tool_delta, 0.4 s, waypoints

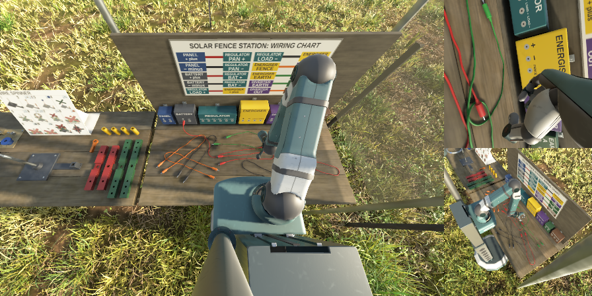R 274 806 447, 48 85 19, -38 1 92, 16, tips 17 25 106, 17 69 107, 7 44 74. Base. Head 0 64. Camera 899, 0 90 44, 100 0 0

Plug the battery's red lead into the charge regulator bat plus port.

R495495509500499502501t499500500i500499500m500500500 B500500500
